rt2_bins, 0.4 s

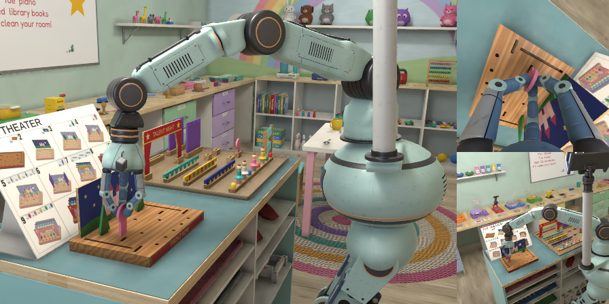R 440 542 93, 0 13 -99, 100 1 0, 2, tips 0 -13 147, 6 3 145, -6 3 146. Base. Camera -120 1361 476, 35 -90 -25, -93 -36 2

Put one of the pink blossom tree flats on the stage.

0 129 128 125 129 134 130 255 128 128 128 128 128 128 128 128 128 128 128 128
